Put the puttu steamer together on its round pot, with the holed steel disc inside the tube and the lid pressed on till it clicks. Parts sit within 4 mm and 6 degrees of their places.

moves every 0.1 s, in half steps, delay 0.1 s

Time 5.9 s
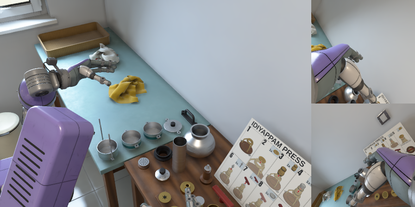C539 R509662356464523590593505536096t515488623i521606624m504606625r487607622e503711259 L466632455597523496497497400096t515512623i521394624m504394625r487393622e389682463

hold
Lm500502500
Li498500500m500519499r500511501
Li496500500m500544485r500542494
Li495500500m502555462r502563467
Lm502541456r503551448
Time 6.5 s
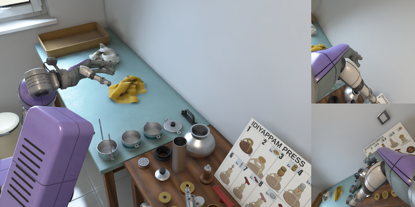C539 R509662356464523590593505536096t515488623i521606624m504606625r487607622e503711259 L466632455597523496497497400086t515512623i518395624m504428618r487422620e389682463

Li498500500m502518469r503524456
Lr501504478
Lm500501494r500501493
Lm500500495r500499495
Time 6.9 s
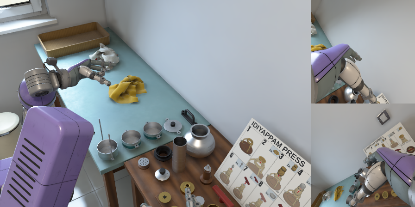C539 R509662356464523590593505536096t515488623i521606624m504606625r487607622e503711259 L466632455597523496497497400072t515512623i516395624m506456579r490461570e389682463

R500494500 L500494500r500499497
R498482499e496478492 L498482499e500484500
R498466499e492458487 L496468499e498470499
R498452499501500498500e491446488 L496454499501500498500e494456498
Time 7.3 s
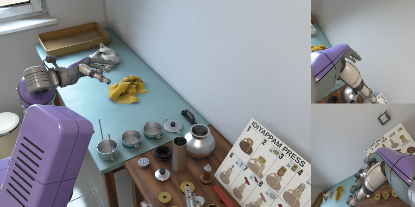C539 R509659356464523590593505536096t515488623i521606624m504606625r487607622e503709259 L465629455597523496497497400072t515512623i516395624m506456574r490460566e389680462

R498446499e496442494 L498446499e492446497
R498442499e498440495 L498442499e492442497
R500454500e494448494 L498452499e492452497
R500456500e493452495 L498456499e492456497
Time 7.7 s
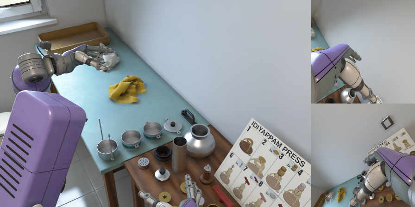C539 R509647356464523590593504536096t515488623i521606624m504606625r487607622e502697257 L465617454597522496497498400072t515512623i516395624m506456574r490460566e388669462

R500456500e491454495 L500458500e492456497
R500458500e489454494 L500458500e492456497
R500462500e486454493 L502460501e492458497
R502470501e483460490 L504468501e494464498
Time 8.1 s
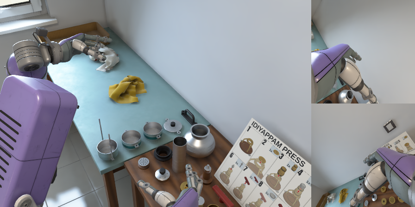C539 R509637356464523590593504536096t515488623i521606624m504606625r487607622e501686256 L465608454597522496497498400072t515512623i516395624m506456574r490460566e386659461

R504484501e481470489 L506482502e498476499
R506498502499500502500 L506498502499500502500e503490499
hold
L500500500
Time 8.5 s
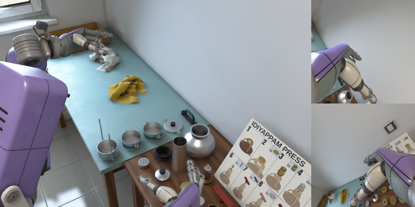C539 R509635356464523590593505536096t515488623i521606624m504606625r487607622e497680254 L466605455597523496497497400072t515512623i516395624m506456574r490460566e385654461

hold
hold
L500510513t500496501i500503501
L501524528t500491501i500509501
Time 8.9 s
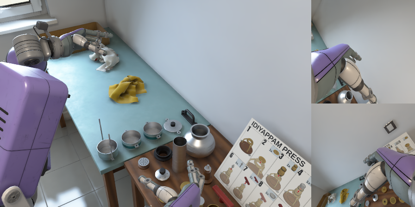C539 R509635356464523590593505536096t515488623i521606624m504606625r487607622e497680255 L466605455597523496497498400072t515512623i516395624m506456574r490460566e386654461

L501544545501502503500i500511501
L503562556502504505500t500494500i500507500
L508578560502506505500t500498500
L511590557504506508500t500492501i500507501m500500499r500500499
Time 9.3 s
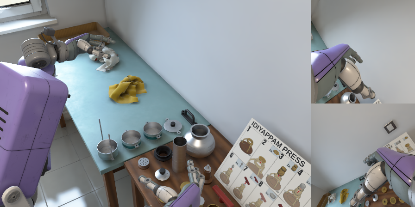C539 R509635356464523590593505536096t515488623i521606624m504606625r487607622e497680255 L466616465597525494494499400057t515503624i516406625m506456574r490460566e393670462

L514594550505506510500t500497500i500501500m501500500r500500499
L517596542506508513500m500500501r499500500
L520600535507508515500m500500501r500500501
L522602529508508518500
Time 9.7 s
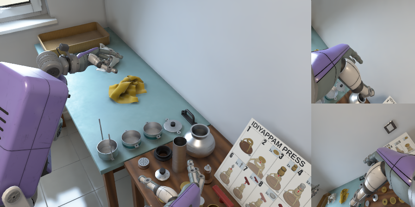C539 R509635356464523590593505536096t515488623i521606624m504606625r487607622e497680255 L469637475594533489488502401052t515499624i516407625m506456574r490460566e400692456

L524602523508506520500e484558462
L526602516508504520500e479548463
L528604510508504520500
L530602506507502522500
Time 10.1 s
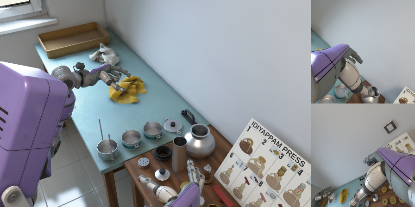C539 R509635356464523590593505536096t515488623i521606624m504606625r487607622e497680255 L474660479588547488483506402053t515499624i516407625m506456575r490460566e397706447

L531602503506500524500
L532602501506498524500
L533604497506494525500
L534602495506492525500
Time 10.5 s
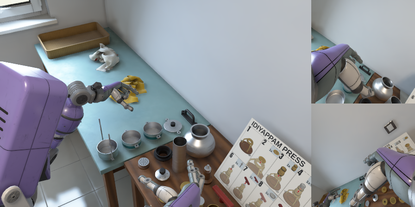C539 R509635356464523590593505536096t515488623i521606624m504606625r487607622e497680254 L481683480578561491483507402053t515499624i516407625m506456575r490460566e394713440

L535600491504490525500
L536600489501488526500
L536600487501486528500
L539600486500484530500
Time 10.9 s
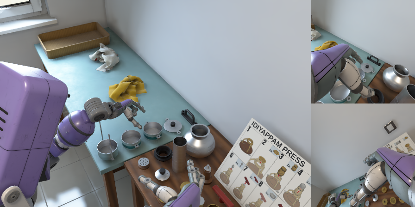C539 R509635356464523590593505536096t515488623i521606624m504606625r487607622e497680255 L488706478565576498489507401053t515499624i516407625m506456575r490460566e395716437

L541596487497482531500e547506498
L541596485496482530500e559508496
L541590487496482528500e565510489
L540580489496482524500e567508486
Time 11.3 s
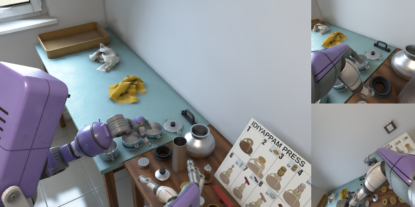C539 R509635356464523590593505536096t515488623i521606624m504606625r487607622e497680255 L496727476547588503501503400053t515499624i516407625m506456575r490460566e404718436

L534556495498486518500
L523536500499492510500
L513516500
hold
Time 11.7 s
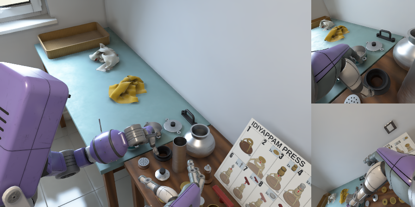C539 R509635356464523590593505536096t515488623i521606624m504606625r487607622e497680255 L502738475536593505509502400053t515499624i516407625m506456575r490460566e416719433

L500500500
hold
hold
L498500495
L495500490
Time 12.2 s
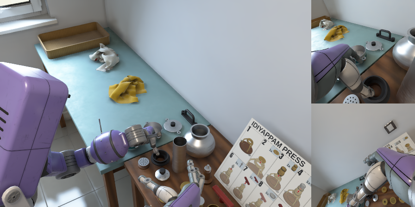C539 R509635356464523590593505536096t515488623i521606624m504606625r487607622e497680255 L502738475536593505509502400053t515499624i516407625m506456575r490460566e416719433

L493500485
L492500480
L492500476
L492500476499500502500
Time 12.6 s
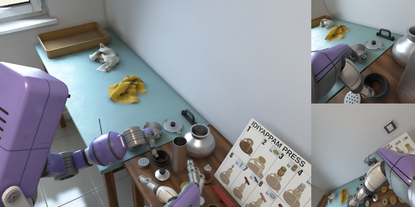C539 R509635356464523590593505536096t515488623i521606624m504606625r487607622e497680255 L501738472536593505509502400053t515499624i516407625m506456575r490460566e415720432

L493500483
L496500488
hold
L499500497
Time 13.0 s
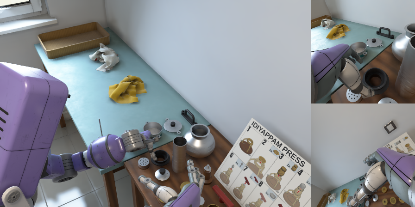C539 R509635356464523590593505536096t515488623i521606624m504606625r487607622e497680255 L499738468536593505509502400053t515499624i516407625m506456575r490460566e414722430

hold
hold
L504504501
L510508501
L516516502
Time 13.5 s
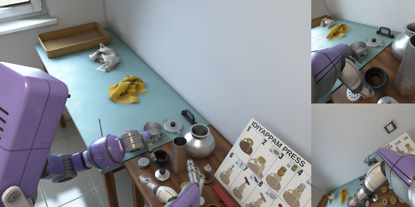C539 R509635356464523590593505536096t515488623i521606624m504606625r487607622e497680255 L499739468535593505509502400053t515499624i516407625m506456575r490460566e414722430

L520520503
L522524504
L522526504
L516526502
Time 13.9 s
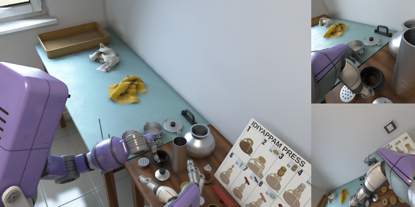C539 R509635356464523590593505536096t515488623i521606624m504606625r487607622e497680255 L503743468535593505509502400053t515499624i516407625m506456575r490460566e417722429

L509522499t500496500i500504500
L504516499t500490500i500510500
L500510500t500497500i500503500
L499504502t500494500i500506500m500500498r500500499
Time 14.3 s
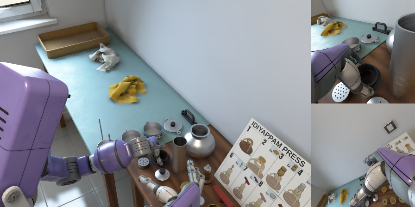C539 R509635356464523590593505536096t515488623i521606624m504606625r487607622e497680255 L506748468535593505509502400047t515496624i516411625m506456575r490460566e419723428

Lt500489500i500511500m500500497r500500497
Lt500485500i500515500m500500497
L500500500m500500497r500500497
Lt501484499i501516499m500500497r500500497
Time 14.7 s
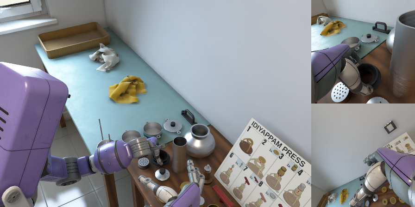C539 R509635356464523590593505536096t515488623i521606624m504606625r487607622e497680255 L506748468535593505509502400042t515493624i515414625m506456572r490460564e418723427

Lt501484499m500500497r500500497
L500498500m500500497r500500497
L500484500m500500497r500500497
L502466501
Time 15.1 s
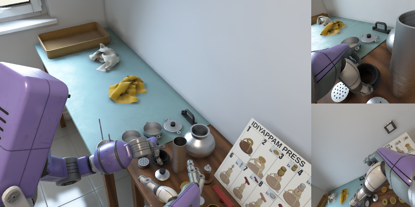C539 R509635356464523590593505536096t515488623i521606624m504606625r487607622e497680255 L506748468535593505509502400041t515492624i515415625m506456568r490460561e418723427

L507446509500504500500m500500497r500499497e512482521
L515428518500508500500e521472531
L529418532498514499500e534462536
L542416543498518499500m500499498r500499499e544454537
